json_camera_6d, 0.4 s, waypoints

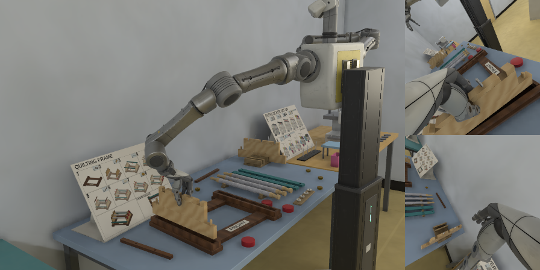R 537 -357 2426, 3 97 22, -100 1 10, 104, tips 9 -10 133, 25 112 135, 6 113 135, -11 113 131. L -75 255 1532, 2 97 23, -73 17 -66, 13, tips 16 -34 134, 24 -63 136, 6 -63 135, -12 -61 132. Base. Camera 739, -3 -97 -22
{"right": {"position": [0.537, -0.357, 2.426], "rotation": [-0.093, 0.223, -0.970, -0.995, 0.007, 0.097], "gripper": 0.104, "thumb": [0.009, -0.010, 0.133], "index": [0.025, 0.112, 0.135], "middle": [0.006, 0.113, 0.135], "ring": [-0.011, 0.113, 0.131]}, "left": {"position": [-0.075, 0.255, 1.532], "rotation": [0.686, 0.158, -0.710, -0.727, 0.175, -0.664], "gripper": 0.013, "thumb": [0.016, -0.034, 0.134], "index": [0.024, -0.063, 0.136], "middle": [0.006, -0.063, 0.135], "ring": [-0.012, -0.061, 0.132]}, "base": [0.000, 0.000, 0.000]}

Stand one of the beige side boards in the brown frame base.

{"right": {"position": [0.537, -0.357, 2.426], "rotation": [-0.093, 0.221, -0.971, -0.995, 0.013, 0.098], "gripper": 0.104, "thumb": [0.009, -0.010, 0.133], "index": [0.025, 0.112, 0.135], "middle": [0.007, 0.113, 0.135], "ring": [-0.011, 0.113, 0.131]}, "left": {"position": [-0.073, 0.266, 1.534], "rotation": [0.652, 0.172, -0.739, -0.758, 0.168, -0.630], "gripper": 0.001, "thumb": [0.015, -0.053, 0.128], "index": [0.024, -0.054, 0.132], "middle": [0.006, -0.059, 0.133], "ring": [-0.012, -0.055, 0.129]}, "base": [0.001, -0.001, 0.000]}
